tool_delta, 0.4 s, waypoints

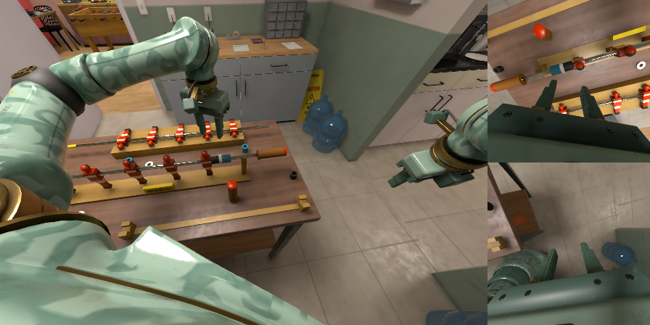R 404 339 224, 19 96 21, 97 -21 12, 45. L -95 310 375, 0 100 -1, -94 0 35, 45. Base. Head 25 50. Camera 522, 0 77 64, 100 0 0

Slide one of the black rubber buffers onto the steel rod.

R525448508495503447500 L500499501500500500501 B500500500 E499500
